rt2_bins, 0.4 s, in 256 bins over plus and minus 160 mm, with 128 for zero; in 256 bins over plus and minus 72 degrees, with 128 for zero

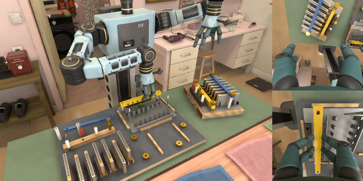R 357 -91 83, 0 -1 -100, 100 -9 0, 14, tips 19 -14 131, 19 16 131, -19 15 131, -19 -14 131. L 407 246 292, 0 0 -100, 0 -100 0, 112, tips 19 66 131, 19 -66 131, -19 -66 131, -19 66 131. Base. Camera 964 -510 607, -71 43 -56, 53 85 -3

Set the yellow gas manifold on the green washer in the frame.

0 128 127 110 128 128 128 255 128 128 128 128 128 128 128 128 128 128 128 128 128 128 128 128 128 128 0 128 128 128 128 128 128 128 128 128 128 128 128 128 128 128
